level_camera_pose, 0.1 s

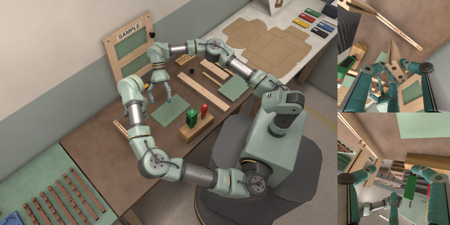R -58 1043 742, 12 68 -72, 99 -6 11, 88, tips 0 -52 146, 44 26 146, -45 26 146. L -158 947 596, -1 99 14, -95 4 -32, 13, tips 0 22 146, 7 -8 142, -7 -7 142. Base. Camera 1233, -3 84 54, 100 3 0
R485761436512568428599494511088t500500500i500500500m500500500 L461737399499599514405504468013t500500500i500500500m500500500 B500500500

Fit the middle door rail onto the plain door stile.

R485761435512568428599494510088m500501500 L452738395500600501426501432000t500472483i500518494m500518494
